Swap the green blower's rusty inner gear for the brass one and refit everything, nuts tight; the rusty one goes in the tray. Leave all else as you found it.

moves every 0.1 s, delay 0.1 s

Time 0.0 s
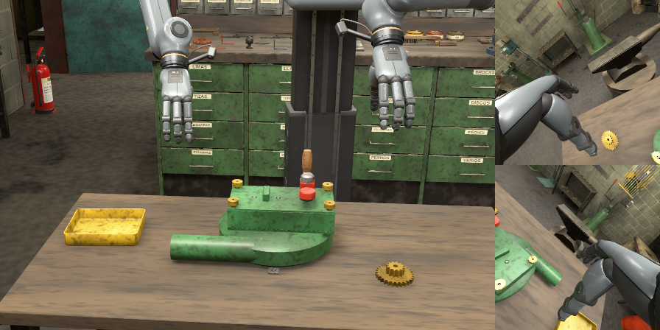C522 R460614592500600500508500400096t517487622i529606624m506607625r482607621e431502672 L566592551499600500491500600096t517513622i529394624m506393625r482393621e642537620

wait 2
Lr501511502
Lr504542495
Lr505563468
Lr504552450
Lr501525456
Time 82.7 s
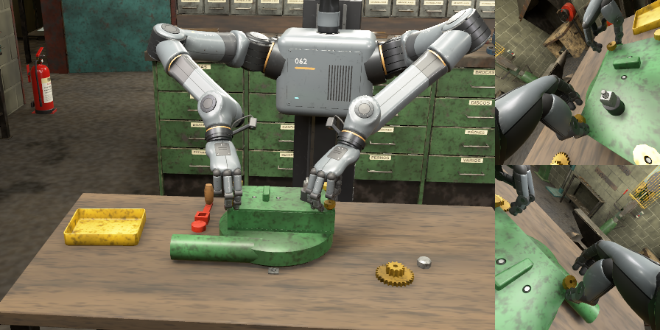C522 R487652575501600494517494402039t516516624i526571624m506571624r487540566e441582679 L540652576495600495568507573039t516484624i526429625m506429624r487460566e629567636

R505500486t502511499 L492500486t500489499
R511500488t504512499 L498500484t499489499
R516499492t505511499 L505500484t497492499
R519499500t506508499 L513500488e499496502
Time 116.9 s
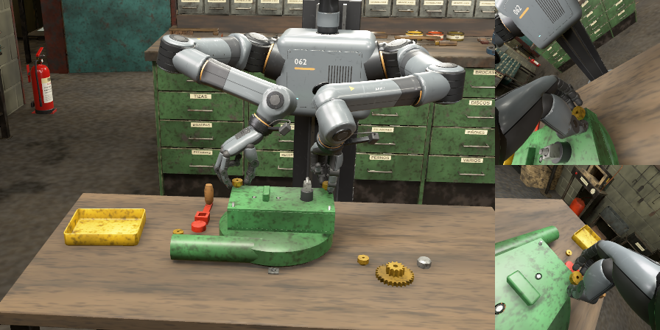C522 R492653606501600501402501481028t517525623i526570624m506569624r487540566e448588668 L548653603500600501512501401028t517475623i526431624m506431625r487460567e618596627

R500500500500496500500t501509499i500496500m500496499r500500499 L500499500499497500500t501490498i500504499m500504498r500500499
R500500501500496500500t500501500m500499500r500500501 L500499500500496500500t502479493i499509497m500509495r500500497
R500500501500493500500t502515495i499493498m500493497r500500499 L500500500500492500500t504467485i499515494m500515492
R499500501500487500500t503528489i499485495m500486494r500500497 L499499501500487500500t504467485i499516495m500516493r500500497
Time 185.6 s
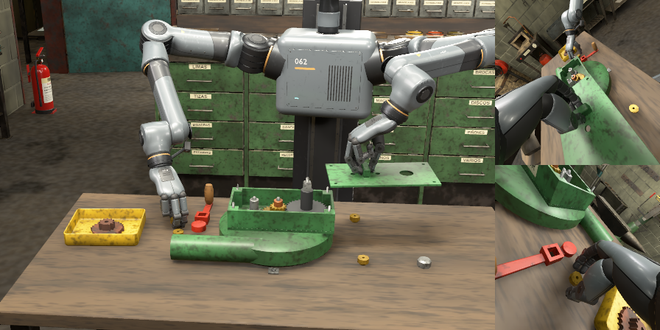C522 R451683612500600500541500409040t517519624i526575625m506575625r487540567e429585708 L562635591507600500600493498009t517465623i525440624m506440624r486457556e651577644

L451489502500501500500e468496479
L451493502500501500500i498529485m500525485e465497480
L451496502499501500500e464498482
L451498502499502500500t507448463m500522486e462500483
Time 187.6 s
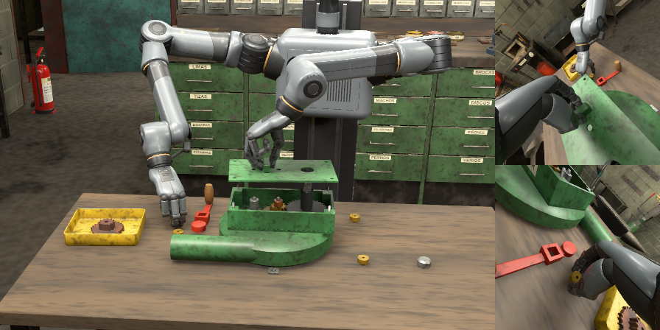C522 R451683612500600500541500409020t517528624i525565625m506564625r487540567e429585708 L509635592507600499600493494009t518466623i525440624m506441624r486457556e609578628

Rt504534485i499485494m500488493
Rt504533485i499483494m500485493r500500497
Rt503526489i499484495m500486495r500500497
Rt503522492i499486496m500488496r500500497
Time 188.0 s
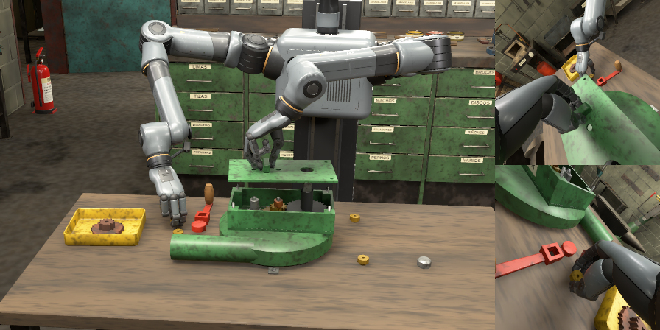C522 R450683612500600500541500409017t517532622i525566624m506565624r487540563e429586708 L509635592507600499600493494009t518466623i525440624m506441624r486457556e609578628

Rr500500497
Rr500500497
hold
Rr500501497 L500498501500501499500
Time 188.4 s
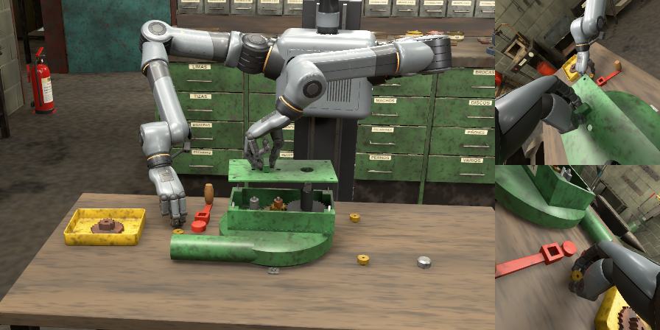C522 R450683612500600500541500409017t517532623i525566624m506564624r487540559e429586708 L509635592507600499600493494009t518466623i525440624m506441624r486457556e609578628

L501500501501504499500
L501503501501506499500t508448464i498529484
Rr500501499 L501506501501506499500
L501508501501504498500
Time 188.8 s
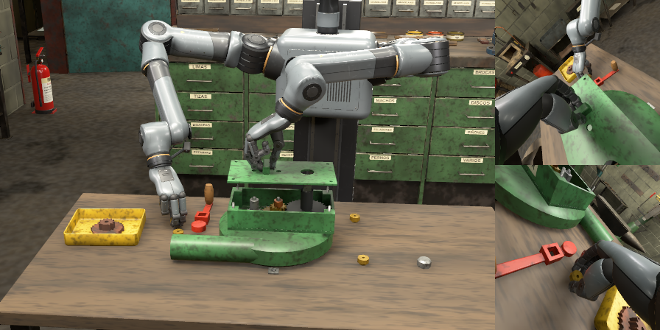C522 R451683612500600500541500409017t517532623i525566624m506564624r487542557e429586708 L509637592508600500599492486009t516466623i525440624m506441624r486457556e607581627

L500511501
L500512501
L500512501t512449465i498527485m500527484
L501512501
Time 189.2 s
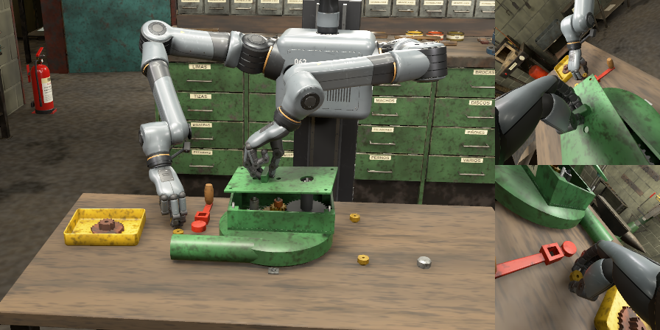C522 R451683612500600500541500409017t517532623i525566624m506564624r487542557e429586708 L509642592510600500598491485009t513465623i525441624m506439625r486457556e606583627

L501508500
Lt514450466i498528485m500529482
hold
hold
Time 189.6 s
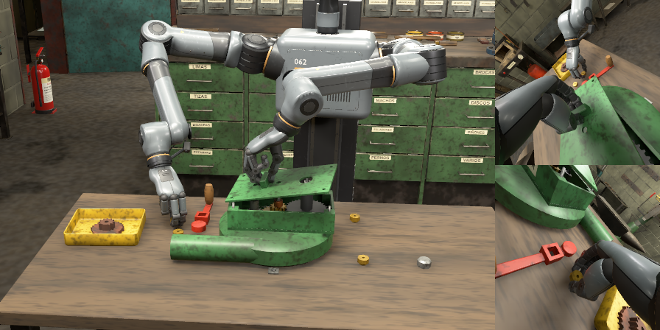C522 R450683612500600500541500409017t517532623i525566624m506564624r487542557e429586708 L509644592510599500598490485009t513464622i525440624m506438626r486457556e606584627

L501501500
L501503500
L500505500t515451466m500530480e502499501
L500506501
L500506501
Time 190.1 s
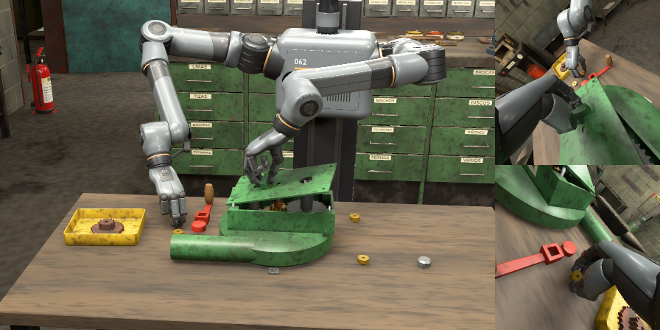C522 R451683612500600500541500409017t517532623i525566624m506564624r487542557e429585708 L509645592511599500598490485009t513464622i525440624m506437626r486457556e605584627

L500499500500500500500
L501498500
hold
hold
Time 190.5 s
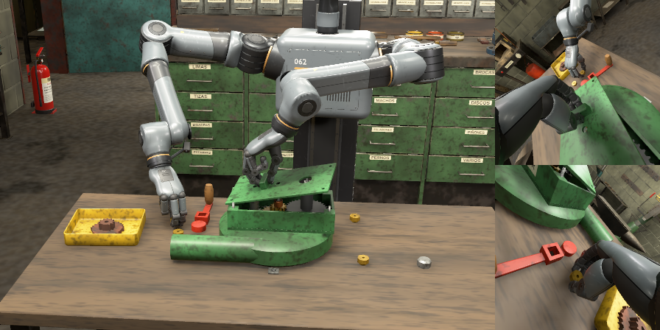C522 R450683612501600500541500409017t517532623i525566624m506564624r487542557e429586708 L509645592512599500598488485009t514464622i525439624m506437626r486457556e605584627

hold
hold
L501500500500500502500
L502502499499499504500t515452467i498530484m500531479
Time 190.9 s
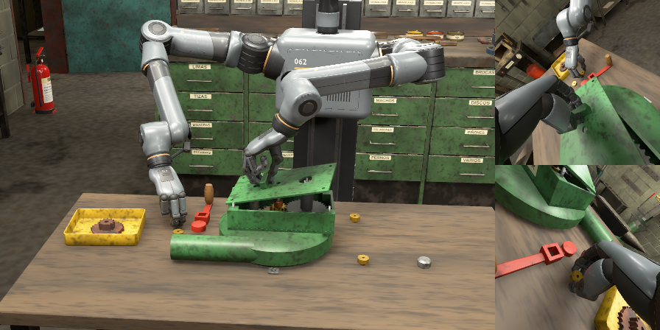C522 R450683612500600500541500409017t517532623i525566624m506564624r487542557e429585708 L509645592511599500598489485009t514464622i525439624m506437626r486457556e605584627

L502503498499498504500
L502503497500498503500
L502503497500497502500
L501503496500497502500
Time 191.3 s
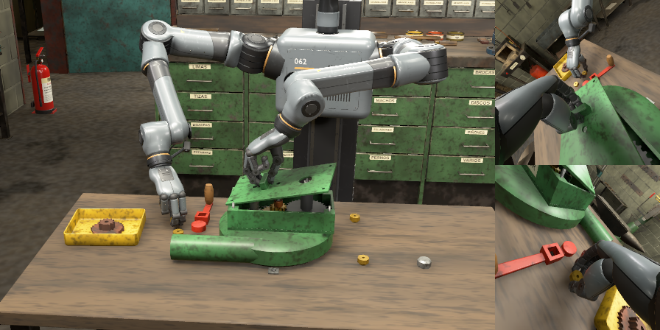C522 R450683613500600500541500409017t517532623i525566624m506564624r487542557e429585708 L509645592508600499599492487009t514463622i525439624m506437626r486457556e607584627

hold
Lt516452467m500533478
L501502499500500502500
L501502500500501502500
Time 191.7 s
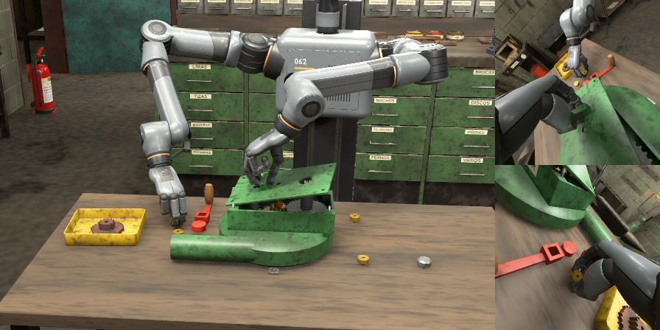C522 R450683613500600500541500409017t517532623i525566624m506564624r487542557e429585708 L509645592508600500599492486009t514463622i525439624m506437626r486457556e607584627

L502502501500502502500
hold
L501503501500501502500
L501503502
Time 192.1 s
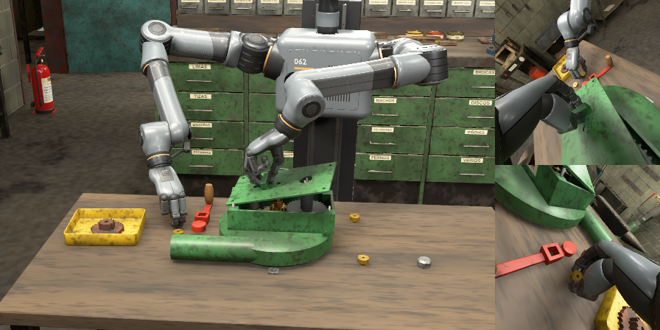C522 R450683612500600500541500409017t517532623i525566624m506564624r487542557e429585708 L509645592508600499598492483009t515463622i525439625m506437626r486457556e607585627

L501503502500501501500
L501503502500502501500
L501503502t515453468i498531483m500533477
L501503501500499502500
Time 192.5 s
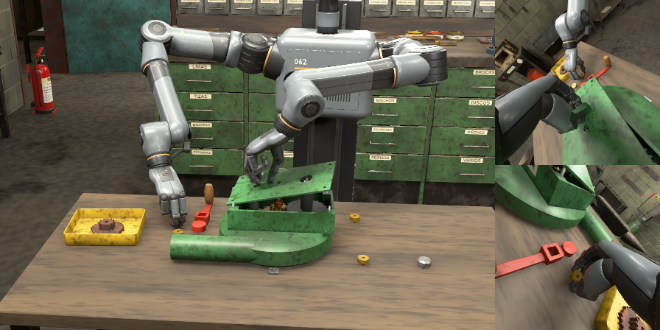C522 R450683612500600500541500409017t517532623i525566624m506564624r487542557e429585708 L509646593508600499598492481009t518464623i525439624m506439625r486457556e607585627

L501501498500497502500m500531478
L500497498500497501500t509449465m500524484
L499498500500497500500
hold
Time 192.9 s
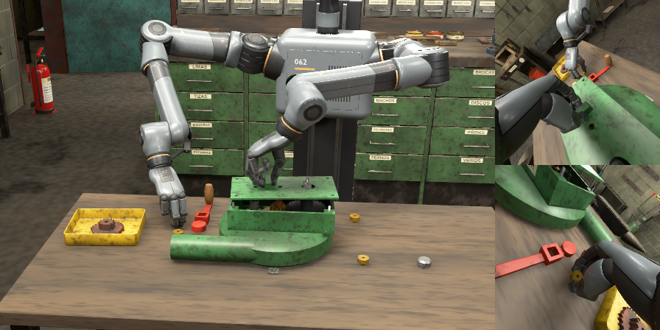C522 R451683612500600500541500409017t517532623i525566624m506564624r487542557e429585708 L509647591507600499598493484008t523466624i525440624m506443622r486457556e608586627

Lt506449465
hold
hold
L500499502
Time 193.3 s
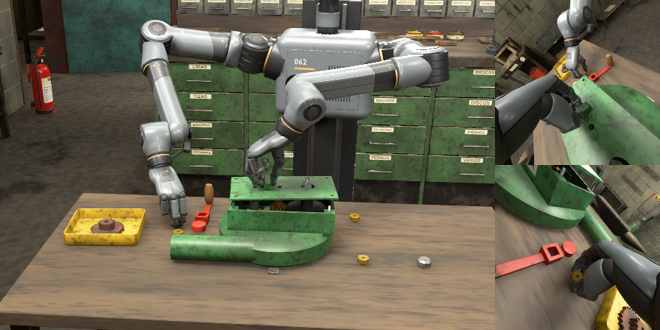C522 R451683612500600500541500409017t517532623i525566624m506564624r487542557e429585708 L509647592507600499599493484008t522466624i525440624m506443623r486457556e607585627

L500502501
L500504501
L500505501
L500505501t506449465m500523485
